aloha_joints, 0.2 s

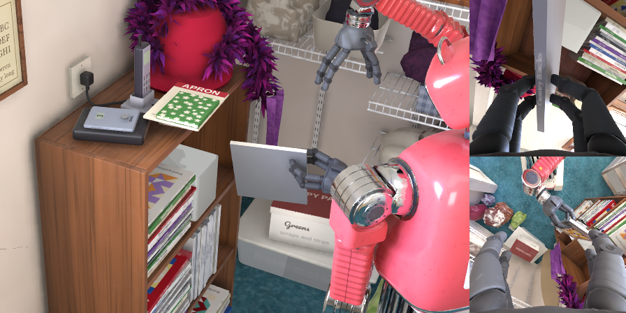R joints 115 3 -69 75 104 -115 -12, 470 46 477, 0 0 -100, 0 100 0, 126, tips 18 -74 147, 18 74 147, -18 74 147, -18 -74 147. L joints 12 -6 -42 108 -91 -85 -2, 505 146 223, 72 69 5, -62 67 -41, 5, tips 19 9 144, 18 -11 146, -18 -12 147, -18 9 144. Torso joints 357. Camera -959 980 1263, 78 -35 -52, -37 -93 7
[0.207, -0.100, -0.727, 1.884, -1.591, -1.483, -0.029, 0.04, 0.019, 0.009, 0.144, 0.018, -0.011, 0.146, -0.018, -0.012, 0.147, -0.018, 0.009, 0.144, 2.009, 0.057, -1.208, 1.308, 1.817, -2.010, -0.204, 1.00, 0.018, -0.074, 0.147, 0.018, 0.074, 0.147, -0.018, 0.074, 0.147, -0.018, -0.074, 0.147, 0.357]

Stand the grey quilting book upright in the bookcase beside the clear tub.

[0.304, -0.102, -0.778, 1.792, -1.546, -1.579, -0.167, 0.00, 0.019, -0.019, 0.126, 0.018, 0.037, 0.105, -0.018, 0.035, 0.107, -0.018, -0.029, 0.118, 2.010, 0.057, -1.208, 1.308, 1.817, -2.010, -0.204, 1.00, 0.018, -0.074, 0.147, 0.018, 0.074, 0.147, -0.018, 0.074, 0.147, -0.018, -0.074, 0.147, 0.357]
